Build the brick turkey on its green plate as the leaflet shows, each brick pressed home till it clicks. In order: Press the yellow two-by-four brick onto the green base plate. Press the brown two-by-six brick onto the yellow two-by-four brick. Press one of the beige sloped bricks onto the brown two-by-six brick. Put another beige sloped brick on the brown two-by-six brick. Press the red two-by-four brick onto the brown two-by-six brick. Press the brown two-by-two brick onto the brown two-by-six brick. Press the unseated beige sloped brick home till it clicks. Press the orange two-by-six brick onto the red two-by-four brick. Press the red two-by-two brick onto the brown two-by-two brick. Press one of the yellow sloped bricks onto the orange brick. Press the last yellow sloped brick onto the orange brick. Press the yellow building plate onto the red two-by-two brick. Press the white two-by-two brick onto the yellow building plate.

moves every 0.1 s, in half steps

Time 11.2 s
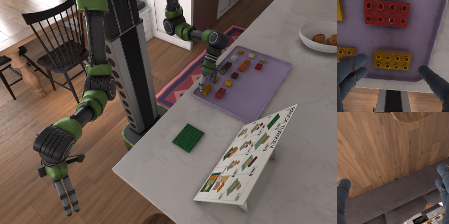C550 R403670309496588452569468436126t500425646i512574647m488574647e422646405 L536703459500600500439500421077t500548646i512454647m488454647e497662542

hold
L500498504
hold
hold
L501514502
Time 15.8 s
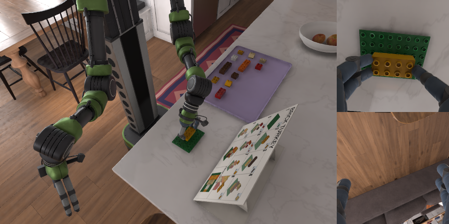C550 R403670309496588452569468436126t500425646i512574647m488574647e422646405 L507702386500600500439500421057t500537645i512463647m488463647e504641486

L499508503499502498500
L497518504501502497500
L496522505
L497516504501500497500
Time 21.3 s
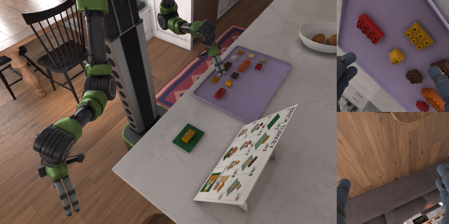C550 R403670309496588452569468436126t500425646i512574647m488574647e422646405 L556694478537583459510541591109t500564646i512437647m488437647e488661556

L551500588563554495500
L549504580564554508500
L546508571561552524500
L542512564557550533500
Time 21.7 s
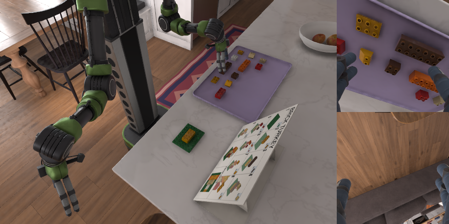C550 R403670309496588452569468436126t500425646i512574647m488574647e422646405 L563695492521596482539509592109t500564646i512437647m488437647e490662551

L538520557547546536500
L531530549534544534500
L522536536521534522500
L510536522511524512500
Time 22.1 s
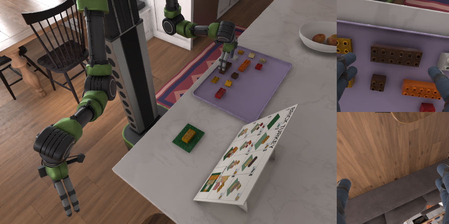C550 R403670308496588452569468436126t500425646i512574647m488574647e422646405 L568701500501600499559500581109t500564646i512437647m488437647e495662544

L503524510505514504500
L500512504
hold
hold
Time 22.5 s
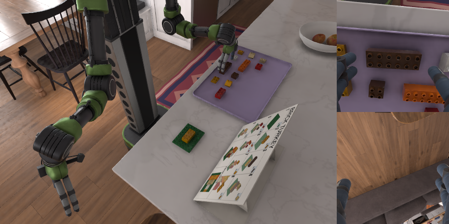C550 R403670309496588452569468436126t500425646i512574647m488574647e422646405 L568703500500600500563500578109t500564646i512437647m488437647e495662545

hold
L499500503
hold
hold
L499500503
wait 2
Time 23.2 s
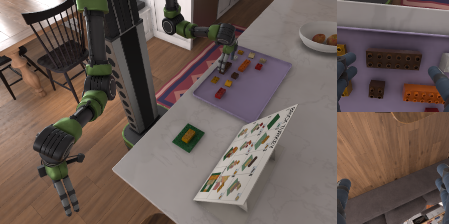C550 R403670309496588452569468436126t500425646i512574647m488574647e422646405 L568703500500600500563500578109t500564646i512437647m488437647e495662545

L498518505500498500500
L498532508500496500500
L498536508
L498528505499496498500
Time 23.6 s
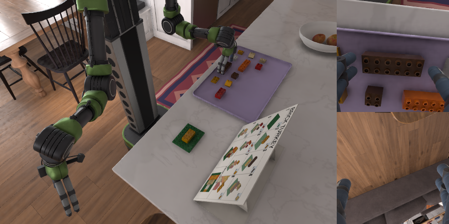C550 R403670309496588452569468436126t500425646i512574647m488574647e422646405 L568708501500600500561500579109t500564646i512437647m488437647e494662545

L499516503
hold
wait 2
Lt500497500i500504500m500504500
Lt500489500i500512500m500512500
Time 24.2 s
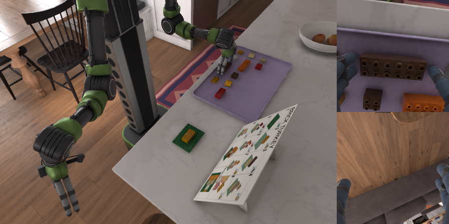C550 R403670309496588452569468436126t500425646i512574647m488574647e422646405 L568709501501600500560500580108t500563646i512438647m488438647e494662545

Lt500489500m500512500
Lt500489500i500511500m500512500
Lt500501500i500501500m500501500
Lt500489501i500508501m500508501
Lt500476499i500517500m500517500
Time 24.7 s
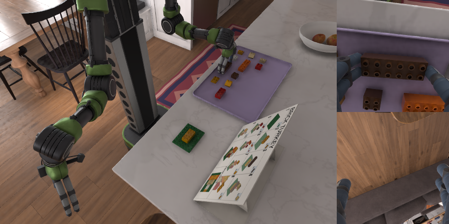C550 R403670309496588452569468436126t500425646i512574647m488574647e422646405 L568709501501600500560500580092t500556646i512447647m488447647e494662546

Lt500466497i500524499m500524499
L500498504t500468497i500524499m500525499
L500490504t500468496i500527498m500528498
L499478503498498501500
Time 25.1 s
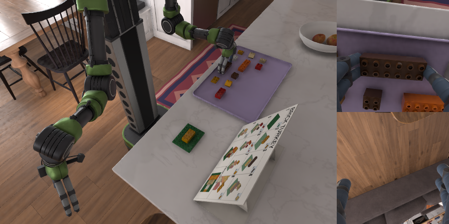C550 R403670309496588452569468436126t500425646i512574647m488574647e422646405 L568709501501600500561500580089t500553645i512447647m488447647e494662546

L494460494495486496500
L488446482489472488500
L478448469477460474500
L470458457464454463500
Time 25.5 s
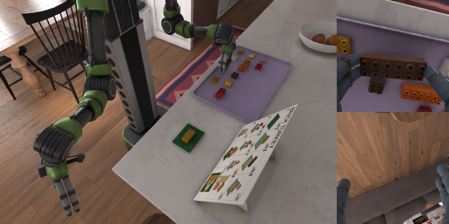C550 R403670309496588452569468436126t500425646i512574647m488574647e422646405 L566701498507600494550501587089t500553645i512447647m488447647e494662546

L463470450451450461500
L460478440444448465500
L455482431438446479500
L453488423434446493500
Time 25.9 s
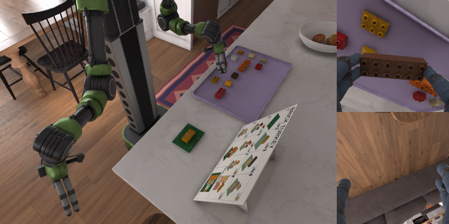C550 R403670309496588452569468436126t500425646i512574647m488574647e422646405 L560697487533590472524521595089t500553645i512447647m488447647e488662554

L452490417433446507500
L452492412435446520500
L450494409439448531500
L449494407443448541500
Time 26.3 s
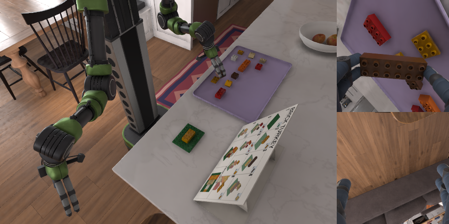C550 R403670309496588452569468436126t500425646i512574647m488574647e422645405 L552695471540578452491556583089t500553645i512447647m488447647e488661556

L448494405450450550500
L449492403457450558500
L450490400466450562500
L449490398477448565500
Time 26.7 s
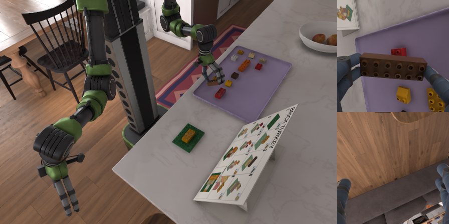C550 R403670309496588452569468436126t500425646i512574647m488574647e422646405 L543694455533575442450565557089t500553645i512447647m488447647e492662550

L449490398486446565500
L449490398493444566500
L451490399503444564500
L452490401511442562500
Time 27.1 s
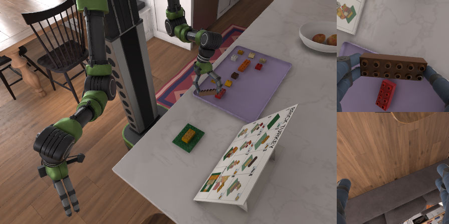C550 R403670309496588452569468436126t500425646i512574647m488574647e422646405 L535693439523581446418546534089t500553645i512447647m488447647e499662536

L451488399518438558500
L449490398520434553500
L448490396522432547500
L447492395521428543500
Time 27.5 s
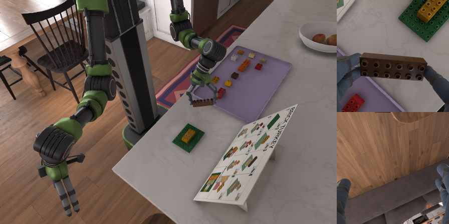C550 R403670308496588452569468436126t500425646i512574647m488574647e422646405 L525692420510593464401510498089t500553645i512447647m488447647e505658519

L446494393523426538500
L446496393525424532500
L447498395528424526500
L449502398531424519500
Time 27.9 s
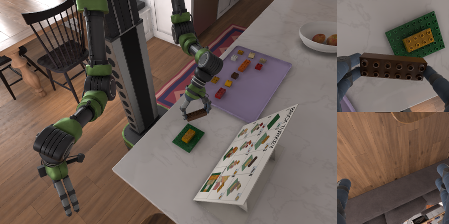C550 R403670309496588452569468436126t500425646i512574647m488574647e422646405 L515692402503598482411495455089t500553645i512447647m488447647e507652502

L454512409529430511500
L460520424524438507500
L475530450515454503500
L487532473507470501500
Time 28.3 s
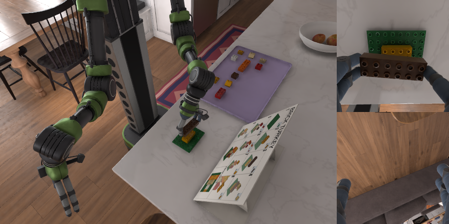C550 R403670308496588452569468436126t500425646i512574647m488574647e422646405 L507695388500600499434500425089t500553645i512447647m488447647e505642487

L498524492
L501512502
hold
hold
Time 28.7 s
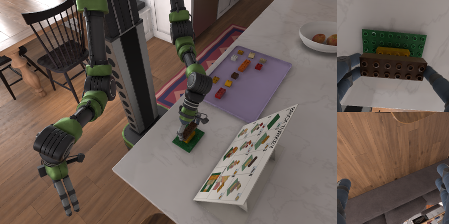C550 R403670309496588452569468436126t500425646i512574647m488574647e422646405 L507698386500600500438500421089t500553645i512447647m488447647e504642486

hold
hold
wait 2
L502496504
hold
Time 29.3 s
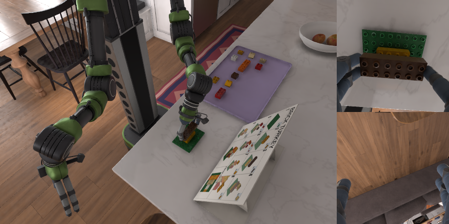C550 R403670309496588452569468436126t500425646i512574647m488574647e422646405 L507698386500600500438500421089t500553645i512447647m488447647e504642486

hold
L499498503
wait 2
L497508504
L497518504502500499500
L498524505
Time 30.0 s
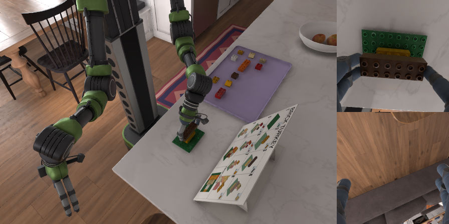C550 R403670309496588452569468436126t500425646i512574647m488574647e422646405 L507700386500600500438501421089t500553645i512447647m488447647e504642486

L499518503
hold
L499502503
hold
hold
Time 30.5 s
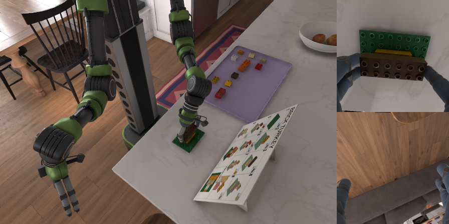C550 R403670309496588452569468436126t500425646i512574647m488574647e422646405 L507702386501600501438501421089t500553645i512447647m488447647e504641486

L499502503
L499506503
L499516503
L500522504
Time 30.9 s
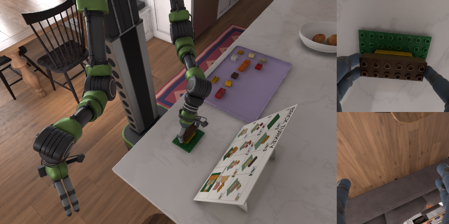C550 R403670309496588452569468436126t500425646i512574647m488574647e422646405 L507704386501600501438501421089t500553645i512447647m488447646e504641485

L500528504
L500532504
L500532504
L500524504
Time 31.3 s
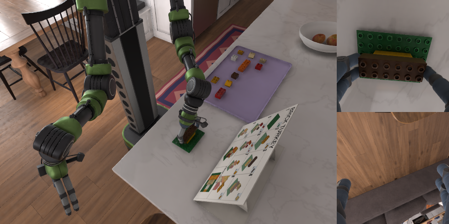C550 R403670309496588452569468436126t500425646i512574647m488574647e422645405 L507705386501600500438501421089t500552644i512446646m488446646e504640485

L501512506
L501500506
L501498506
hold
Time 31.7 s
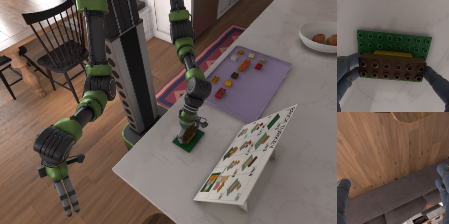C550 R403670308496588452569468436126t500425646i512574647m488574647e423646405 L507704386501600501438501421089t500552644i512446646m488446646e504641485

hold
hold
L501498506t500484500i500514500m500514500
L500496504t500499500i500500501m500500501
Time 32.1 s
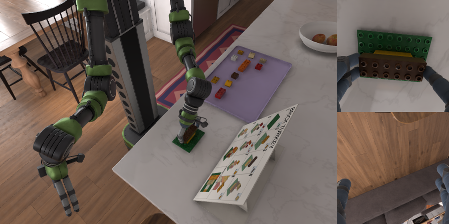C550 R403670309496588452569468436126t500425646i512574647m488574647e422646405 L507704386501600501438501421090t500553644i512446646m488446646e504641485

L500490504t500501500i500498500m500498500
L499480503t500502500i500497500m500497500
L499466503t500503500i500497500m500497500
L501454506500498500500t500509500i500493500m500493500
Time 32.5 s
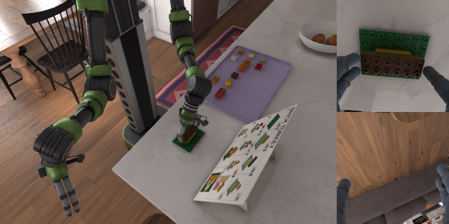C550 R403670308496588452569468436126t500425646i512574647m488574647e422646405 L507701386501600501438501421097t500556644i512442646m488442646e504641486

L513446520500492500500i500494500m500494500
L529444541499484498500t500505501i500498500m500498500
L551456572498474496500
L569470597497468495500
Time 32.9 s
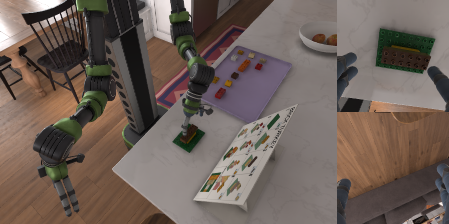C550 R403670308496588452569468436126t500425646i512574647m488574647e422646405 L513692394502600500447501415107t500563645i512438646m488438646e505646491

L580486613497466495500
L585494618497464495500
L585498618499464494500
L584502616499464494500
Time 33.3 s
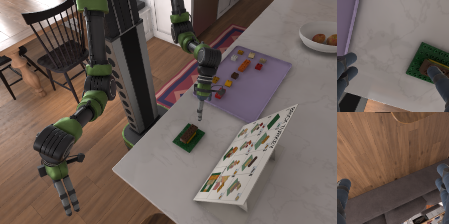C550 R403670309496588452569468436126t500425646i512574647m488574647e422646405 L528691413505600499466501406107t500563645i512438646m488438646e506655509

L584502616499464494500
L585504618499464494500
L585504618499464494500
L585504618501464493500
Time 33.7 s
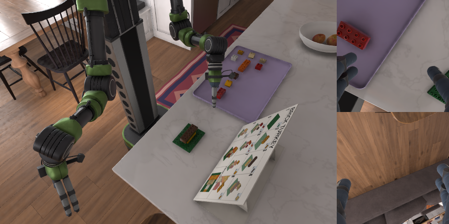C550 R403670309496588452569468436126t500425646i512574647m488574647e422646405 L542692433508600499487500401107t500563645i512438646m488438646e504660524

L585504618501464493500
L585504618501464493500
L585506618501464493500
L584504616501466493500
